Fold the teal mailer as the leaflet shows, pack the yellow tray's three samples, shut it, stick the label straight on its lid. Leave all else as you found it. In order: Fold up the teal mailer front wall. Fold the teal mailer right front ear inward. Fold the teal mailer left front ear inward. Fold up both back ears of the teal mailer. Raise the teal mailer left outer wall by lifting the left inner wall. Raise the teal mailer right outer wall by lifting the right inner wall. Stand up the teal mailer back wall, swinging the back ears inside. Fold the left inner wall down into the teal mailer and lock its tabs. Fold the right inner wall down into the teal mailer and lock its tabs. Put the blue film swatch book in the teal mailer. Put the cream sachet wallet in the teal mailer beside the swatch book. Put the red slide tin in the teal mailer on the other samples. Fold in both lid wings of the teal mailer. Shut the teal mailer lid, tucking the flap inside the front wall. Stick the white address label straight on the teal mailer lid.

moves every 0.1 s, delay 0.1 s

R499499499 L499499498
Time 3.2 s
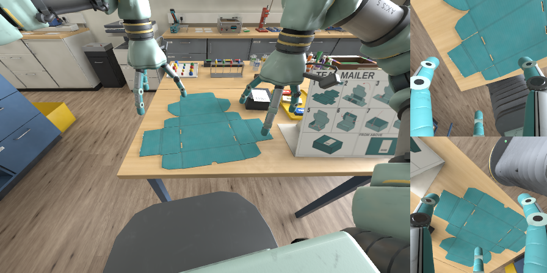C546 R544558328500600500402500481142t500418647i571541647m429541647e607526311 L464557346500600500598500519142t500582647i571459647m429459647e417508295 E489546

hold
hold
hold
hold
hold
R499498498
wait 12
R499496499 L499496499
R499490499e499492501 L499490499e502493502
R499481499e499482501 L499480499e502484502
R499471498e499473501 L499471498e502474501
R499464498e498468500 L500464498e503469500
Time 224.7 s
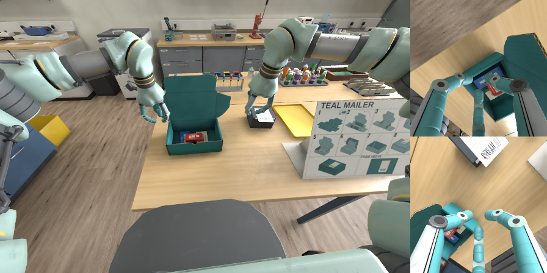C546 R549581366494599516528517406026t500479647i518510647m482511646e604524308 L451587359501599511500489599026t500521647i518490646m482490646e398534302 E494546

R491488526504475499500 L455486498505525501500
R488486524505475499500 L455486499505525501500
R487484524505475499500 L457485500505525501500
R486484524505475499500 L465484505505525501500
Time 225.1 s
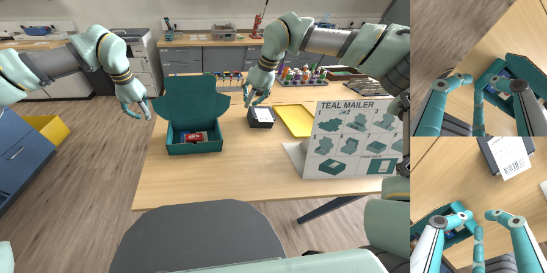C546 R546578375490598518552520417026t500479647i518510647m482511646e598523311 L437583359504599516527484595026t500521647i518490646m482490646e389532294 E494546

R486484524505475500500 L477483513505524501500
R484487522505475500500 L491482523505524501500
R482490521505475500500 L502481531505525501500
R479494519505475499500 L510479536505525501500
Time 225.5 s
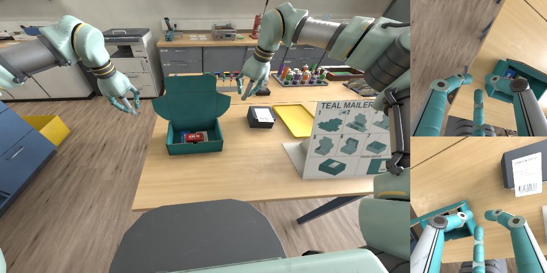C546 R541573383485597519573524436026t500479647i518510647m482511646e592522315 L430578363508598519551479583026t500521647i518490646m482490646e389530294 E494546

R478496517504476499500 L515480537505525501500
R483498511503483499500 L520485535505525501500
L524492531505524501500
L520497521504517501500
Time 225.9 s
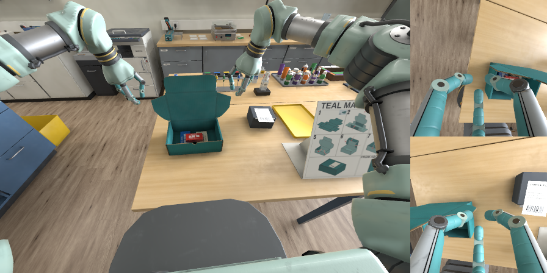C546 R535573388482597519586525456026t500479647i518510647m482511646e585523318 L435573375513597521572476565026t500521647i518490646m482490646e399528300 E494546

hold
L505498503
L501498499501501500500
hold
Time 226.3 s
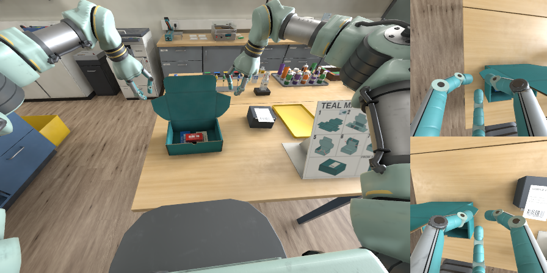C546 R534573388481596519587525457026t500479647i518510647m482511646e585523318 L439572380515596522579475556026t500521647i518490646m482490646e402528302 E494546

hold
R494503498499500500500 L506503499499500500500
R488507498497500500500 L512507500497500499500
R482511497496499500500 L518511500496501499500
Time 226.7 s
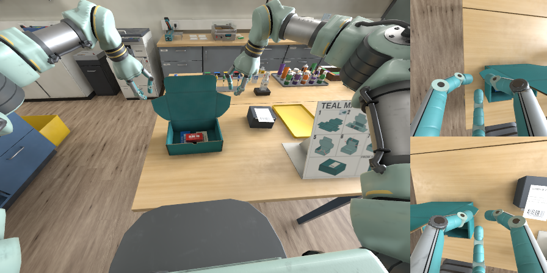C546 R534573388481596519587525457026t500479647i518510647m482511646e584523318 L440573380515596522579475555026t500521647i518490646m482490646e403529303 E494546

R481513498496499500500 L519513500495501499500
R483514498496499500500 L516515500496501500500
R487514498496499500500 L512515499496500500500
R491516497495500500500 L509516499496501500500
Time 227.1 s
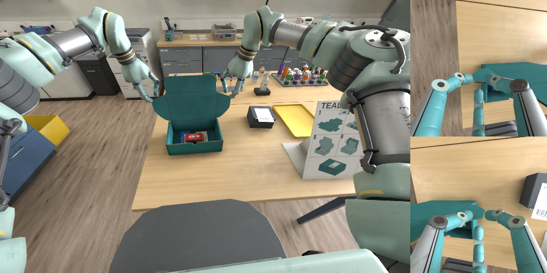C546 R528577388481597514587523457026t500479647i518510647m482511646e579526321 L445577380516597517580477556026t500521647i518490646m482490646e408531306 E494546

R493515498495500500500 L507515499495501499500
R495511498 L505511499
hold
R499502498
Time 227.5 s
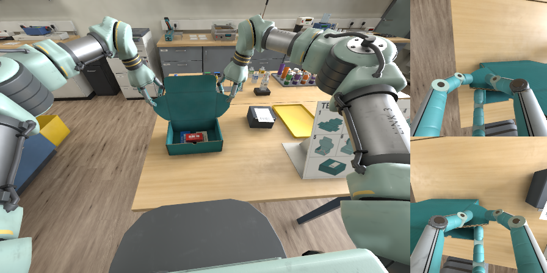C546 R526582387481598509587521456026t500479647i518510647m482511646e576528322 L447582380517598512580479556026t500521647i518490646m482490646e410533308 E494546

Rt500504500i496498500m503498500 Lt500496500i497502500m503502500
Rt500505500m504498500 Lt500495500i496502500m504502500
Rt500505500i496497500 Lt500495500i496502500m504502500
Rt500505500i496497500m504498500 Lt500495500i496503500m504502500
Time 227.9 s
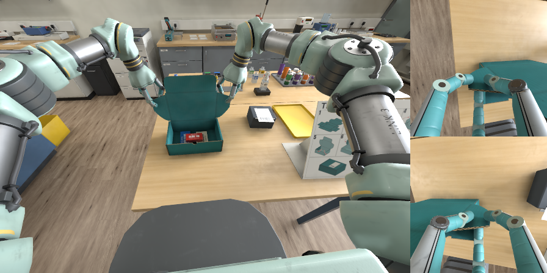C546 R526583387481598509587521456019t500483647i515509647m484509646e576528322 L447582380517598512580480556019t500517647i515491647m485491646e410533308 E494546

Rt500505500i496497500m504498500 Lt500495500i496503500m504502500
Rt500505500i495498500m504498500 Lt500495500i496503500m504503500
Rt500505500i495498500m504498500 L500499498t500495500i495502500m504503500
Rt500505500i495497500m504498500 Lt500494500i495502500m504503500
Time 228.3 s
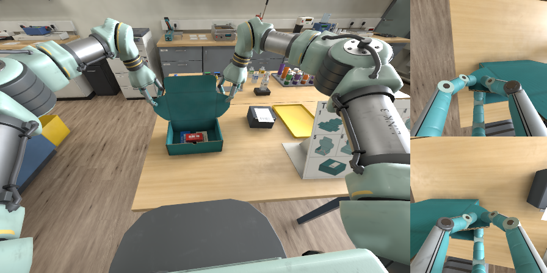C546 R526583387481598509587521456008t500489647i510506647m488507646e576528322 L447582380517598512580480556008t500511647i511494647m489494647e410533308 E494546

Rt500505500i495497500m504497500 Lt500494500i495503500m501500500
Rt500501499i498499499m501499499 Lt500498499i498501499m502501499
Rt500510494i487493491m513492492 Lt500490494i488507492m514508492
Rt500519487i477487481m524486482 Lt500481487i478513482m525514482
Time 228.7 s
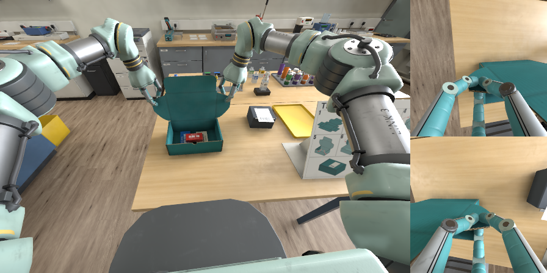C546 R526583387481598509587521456003t500492647i507504647m490506647e576528322 L447582380517598512580479556003t500508647i507496647m489494647e410533308 E494546

Rt500524483i471484474m530483474 Lt500476483i471516475m531518474
Rt500523484m529483475
Li473515476
Rm528484477
hold
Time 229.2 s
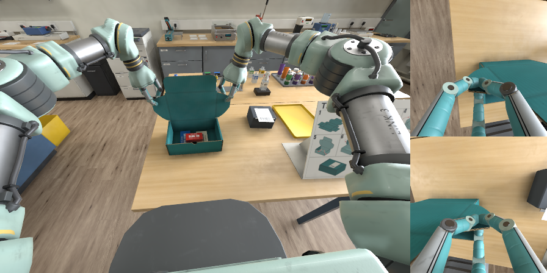C546 R525583387481598509587521456000t500494645i505503645m492505645e576528322 L447582380517598512580480556000t500506646i505497645m491495646e410533308 E494546

hold
R501498498499507500500 L500499498499492499500
R501498497497515501500 L500499497498484499500
R501498497496522501500 L499499496497477498500
R501498497495524502500 L499499495496475497500
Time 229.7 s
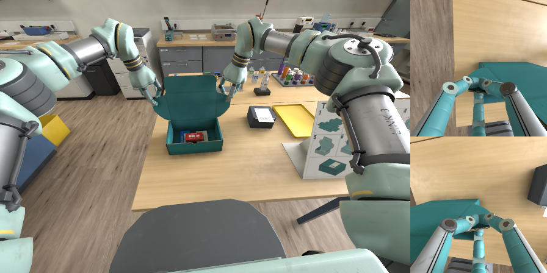C546 R526583387482598509581520445000t500494645i506502645m492505645e576528322 L447583380516598512572480566000t500506646i506497645m492495646e410533308 E494546

R501499497496525502500i472485476 L499499496496474497500
R501499496496525502500 L499499496496474497500
R502499495496525502500m527483477 L500499495496474497500
R502498493495525502500 L500498494496475497500
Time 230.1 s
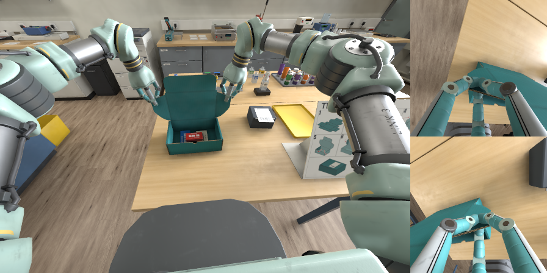C546 R526583386482598509563518425000t500494645i507501645m493506645e576528322 L447583379516598512550481584000t500506646i507499645m493494646e409533307 E494546

R501498491495526503500 L501498491496475497500
R500498488495525503500 L501498489496475497500
R498499485496523502500 L503499486496476497500
R496498483496521502500 L506499484496478497500
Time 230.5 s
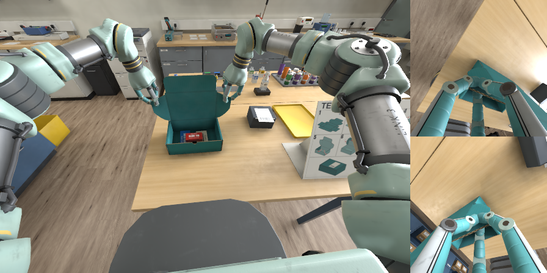C546 R526583384482598509540516410000t500494645i507501645m493507645e579528321 L448582377516598512525484595000t500506646i507499645m493494646e406534306 E494546

R494499482496521502500 L509499483496478497500
R492498483496522502500 L511499484496478497500
R491499484496524502500 L513499486496476497500m526519476e499509501
R489499486495524502500 L514500488496476497500e502509503
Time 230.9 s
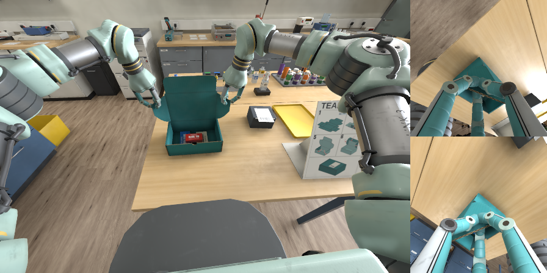C546 R524583379482598509518512402000t500494645i507501645m493506645e582527320 L450583372516598512501488599000t500506645i507499645m494494646e404534305 E494546

R489500487495525503500 L514500489496475497500
R489500487495525503500 L513500490496475496500
R488499488496525503500 L514499490496475496500
R488500489496525503500 L514500491497475496500
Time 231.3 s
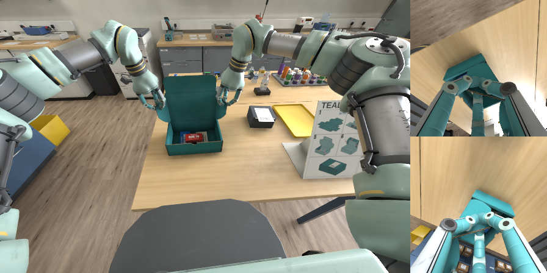C546 R521583376482598509490508401000t500494645i507501645m493506645e582527320 L454583369516598512473492596000t500506646i507499645m493494646e403536305 E494546

R487500490497525503500 L514500492498474496500
R487500491497525504500e496500501 L514500493499474496500
R487500492498525504500 L514501494499474496500m528518475
R488500492499524504500 L513501494499475496500
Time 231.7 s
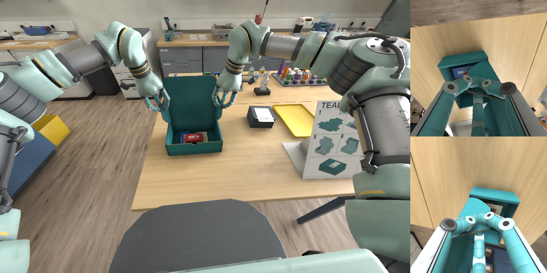C546 R518583374482598512463504407000t500494645i507501645m493506646e582527320 L457583368516598515447495585000t500506645i507499645m493494646e403538306 E494546

R490504487502520505500 L512504490502479496500
R494508482506515506500 L510508485506484495500
R498513477510510507500 L508513479511489495500
R500517474513506508500 L505517475515493495500
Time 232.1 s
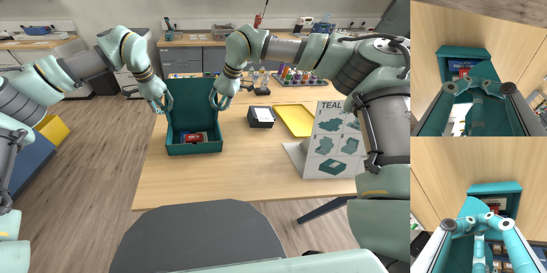C546 R516585370480596520445506417000t500494645i507501645m493506646e587528319 L460585365516596523430494572000t500505645i507499645m493494646e400541304 E494546

R502520474515503508500 L503520474517497495500
R503523475515501508500 L502523474517499495500
R504525477516500508500 L501525476518501495500
R504525479516498507500 L500526478517502496500
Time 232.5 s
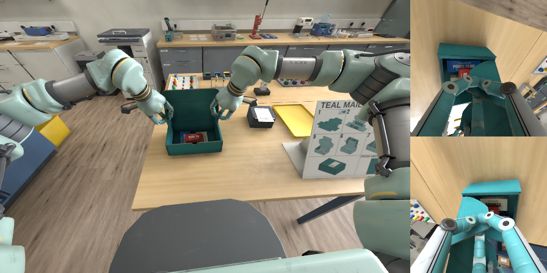C546 R516591363473589537442516420000t500495645i507501645m493507646e598534316 L461591358519589542427484567000t500505645i507499645m493493646e390550299 E494546

R504521484514493503500 L499521484514507499500m527520475
R504514490511488499500m526480477 L498514489511512504500
R504509495509484495500 L498508494508516507500
R504506497507484493500m526480476 L498506496506517509500
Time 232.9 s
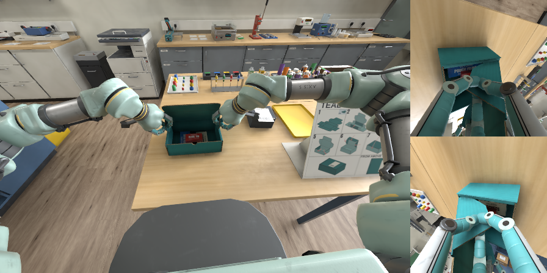C546 R517596360468582547449527418000t500494645i507501645m493507646e604538313 L460596354522582552434473570000t500506645i507500645m493493646e384555294 E494546

R503504498505487494500 L498504497504513506500
hold
hold
hold
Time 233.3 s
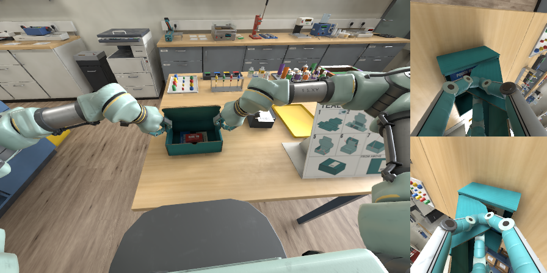C546 R518596359467582548459533415000t500494645i506501645m492507646e605538313 L460596354523581554443467575000t500506645i506499645m492493646e383555293 E494546

hold
Rt500517490i478489483m522485483
Rt500506497i492496495m508494495
Rt500499500i501500500m499500500
Rt500498500i502501500m499501500
R500501499500500500500t500497500i502501500m498502500
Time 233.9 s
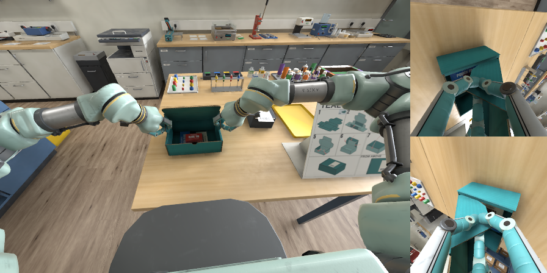C546 R518597359467582547460533415004t500492646i508503646m490508647e605538313 L460596354523581554443467575000t500506645i506499645m492493646e383555293 E494546

Rt500496499i503501499m498502499
Rt500490500i509505500m491504499
R500499499t500490501i509506501m492503500
Rt500492501m495501500
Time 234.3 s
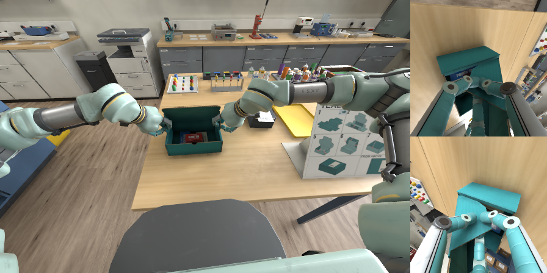C546 R518597359467582547459533415020t500483646i515507646m483511646e605538313 L460596354523581554443467575000t500506645i506499645m492493646e383555293 E494546

Rt500496501i503503501
Rm500499500
hold
R500498498i500501500
R500494493
R501490487
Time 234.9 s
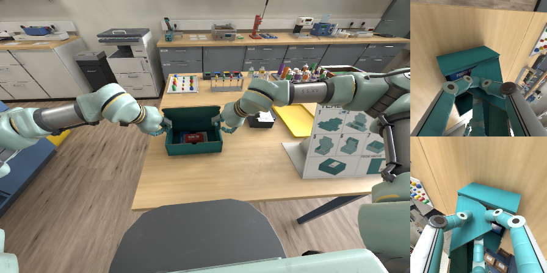C546 R518597359467582547459533415026t500479646i518510647m482511646e605538313 L460596354523581554443467575000t500506645i506499645m492493646e383555293 E494546

R502486483
R503485481
R505485482
R509487484e509490491
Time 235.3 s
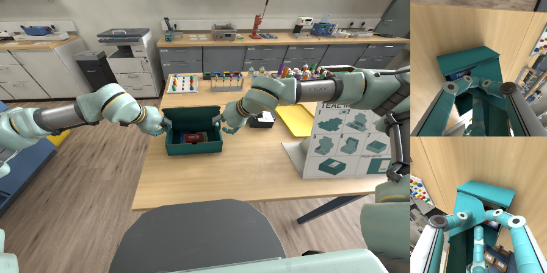C546 R519593354467582547459533415026t500479646i518510647m482511646e607536311 L460596354523581554443467575000t500506645i506499645m492493646e383555293 E494546

R517489488
R525490492t500495500i504502500m496502500
R531491496t500487500i512507500m489506500
R533490500499499498500t500480500i518510500m482510500
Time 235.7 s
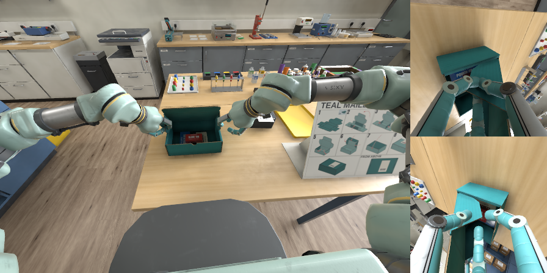C546 R526590351467582547459533415036t500473647i522513647m478513646e613534305 L460596354523581554443467575000t500506645i506499645m492493646e383555293 E494546

R530484509496496495500t500476500i522513500m478512500
R524477518493493491500t500476500i522513500m478513500
R514468523491491488500
R505463524491490487500
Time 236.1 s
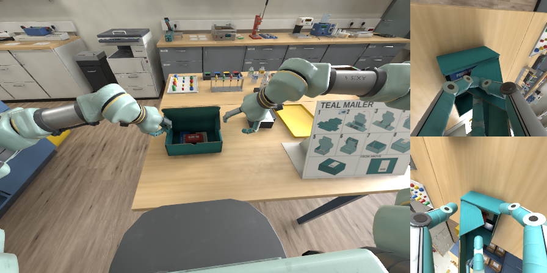C546 R534584355471587541466531411093t500445647i547527647m453527647e615531302 L460596354523581554443467575000t500506645i506499645m492493646e382555293 E494546

R497459522491489487500
R492458521490489487500t500499500
R488459518490488488500
R482462515490488488500m499500500
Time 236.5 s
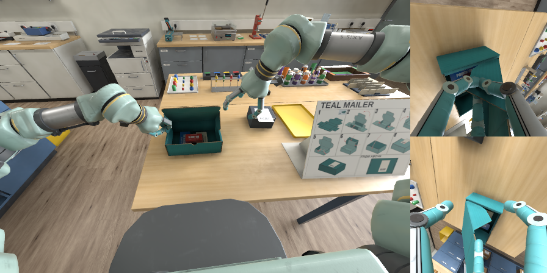C546 R533572362480594528481524405099t500442647i550529647m451529646e604520306 L460596354523581554443467575000t500506645i506499645m492493646e383555293 E494546

R470468508491488491500
R458475501491488493500
R449483496491488495500
R446489493491487495500
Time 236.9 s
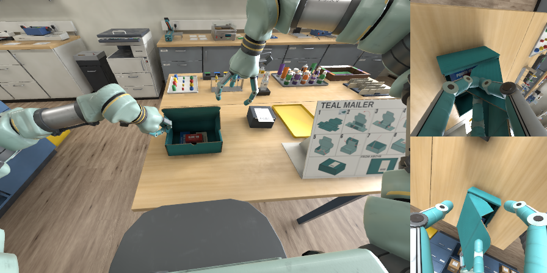C546 R523563363485598516496515401099t500442647i550529647m450529646e587512312 L460596354523581554443467575000t500506645i506499645m492493646e383555293 E494546

R445494491491487496500
R444497489491487496500
R444499489491488496500
R444499488491488496500
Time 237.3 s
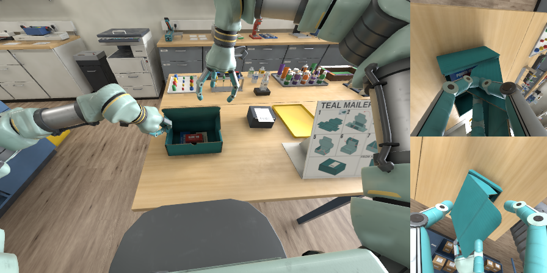C546 R505562360489599503511505401099t500442647i550529647m450529646e568510316 L460596354523581554443467575000t500506645i506499645m492493646e383555293 E494546

R444499489491488496500
R447499489492488496500
R462500491494491497500
R479500494497495499500
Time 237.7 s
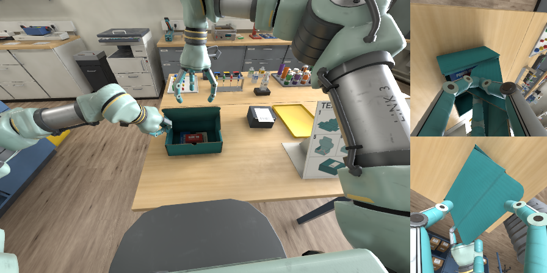C546 R488562357494600493523495403099t500442647i550529647m450529646e548510317 L460596353523581554443467575000t500506645i506499645m492493646e383555293 E494546

hold
L503501499499501501500
hold
hold
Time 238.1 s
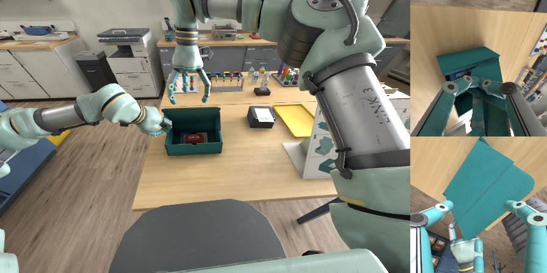C546 R487562357494599492525494403099t500442647i550529647m450529646e546511317 L460596353523581553443467575000t500506645i506499645m492493646e383555293 E494546

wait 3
R502499499
hold
hold
R502504497500502500500
R501509495500503500500 Lt500483489i478511483m522516482
R501514495500503500500 Lt500494497i492504495m508506495
